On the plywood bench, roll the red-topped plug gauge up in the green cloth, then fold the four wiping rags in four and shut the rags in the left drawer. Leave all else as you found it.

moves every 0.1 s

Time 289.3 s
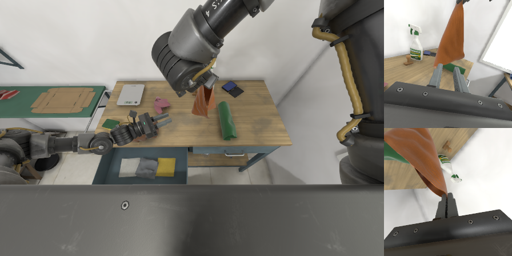C559 R514582365525559577420467551002e533494311 L473624342587507548548500412026e363587287 E500559

R509504496494519506500e497501499
R509504496494519506500e493496494
R508504496494519506500e494497496
R508504496494519506500e499502501
R508504496494519506500e502505505
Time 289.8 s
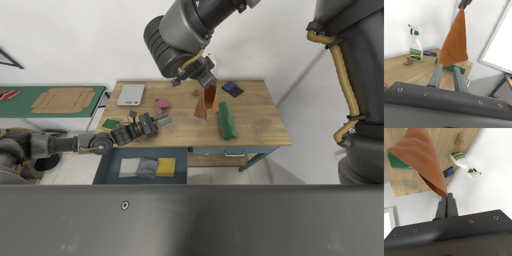C559 R518584364541569559445467576002e532494311 L473625342587507548548500412026e363587287 E500559

R508504496494519506500
R506503496494519506500e501504504
R505503495494519506500e497501499
R504502494494519506500e497502499
R503502494495519506500e500505503
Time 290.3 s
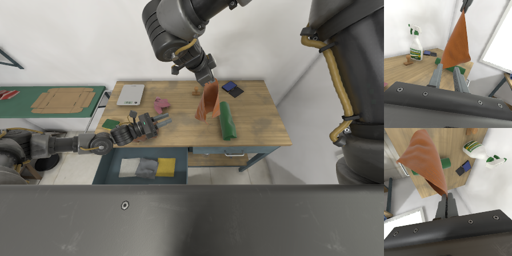C559 R521586361549579537476472593002e531496312 L473625342587507548548500412026e363587287 E500559

R502502495495519506500e502508506
R503503496494519506500e502508506
R502503495495519506500e498505502
R501501495496520505500e496504500
R499500494498520505500e497505502
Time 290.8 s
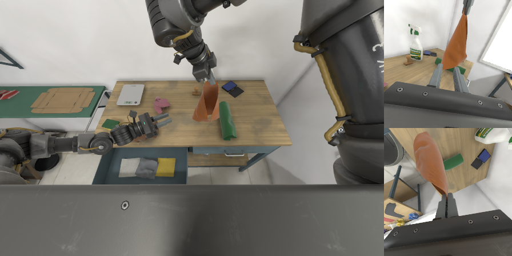C559 R522587359548586513511479597002e531499313 L473624342587507548548500412026e363587286 E500559

R499500494499520504500e499507504
R500502494499520504500e498504502
R500502495499520504500e498504502
R499501495499520504500e500503502
R499500494499520504500e501502502
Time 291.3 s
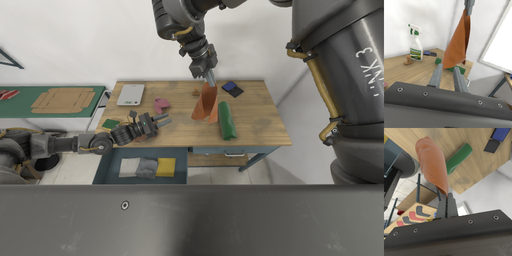C559 R522588356544590497542482589002e530502315 L473625342587507548548500412026e363587287 E500559

R499500493499520504500e504502503
R499500493500520504500e508503506
R499501493499521504500e510501505
R499501494499521504500e511500505
R499501494499520504500e514500505
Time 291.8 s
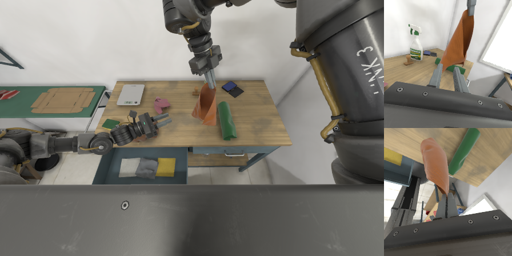C559 R521588353533592480574488566002e534502317 L473625342587507548548500412026e363587287 E500559

R498500493499520504500e517499506
R498500492499520504500e520499507
R498500493499520504500
R498501493499520504500
R498500494499520504500
